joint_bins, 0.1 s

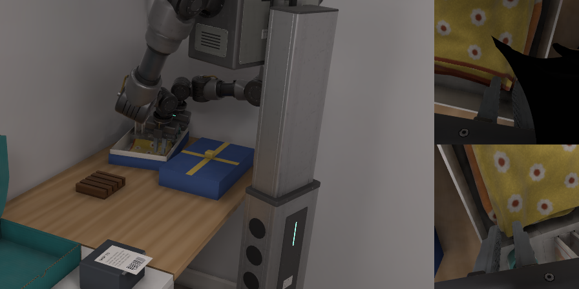R joints 16 1 -21 73 -22 -76 -80, 519 -125 825, 19 4 -98, 83 53 18, 17. L joints 26 3 -55 72 -46 -65 41, 449 -11 825, 20 -11 -97, -84 -54 -11, 17. Torso joints 946. Base. Camera -917 1176 1560, 63 -69 -36, -72 -69 7

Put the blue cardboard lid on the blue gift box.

129 127 127 136 127 119 130 39 126 130 132 141 122 119 131 39 128 128 128 128
